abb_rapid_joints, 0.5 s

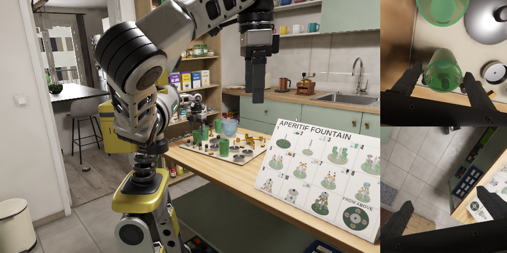R joints 159 54 -120 98 -48 113 -138, 330 -289 463, 0 0 -100, 0 100 0, 110. L joints 112 131 -110 103 -105 90 30, 137 598 83, 0 0 -100, 82 -58 0, 72. Torso joints 477. Base. Camera 251 -840 555, -10 95 -29, 99 9 -5
T_ROB_R: MoveAbsJ [159.3,53.6,-120.4,97.6,-48.2,113.1,-138.1], vmax, fine, tool0;
T_ROB_R: g_MoveTo 110.0;
T_ROB_L: MoveAbsJ [111.9,131.1,-110.4,103.5,-104.5,90.0,29.7], vmax, fine, tool0;
T_ROB_L: g_MoveTo 72.3;
Set_torso [477.4];
Set_base [0.0,0.0,0.0];

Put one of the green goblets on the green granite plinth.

T_ROB_L: MoveAbsJ [112.0,131.2,-111.2,103.3,-104.8,89.1,29.6], vmax, fine, tool0;
T_ROB_L: g_MoveTo 54.2;
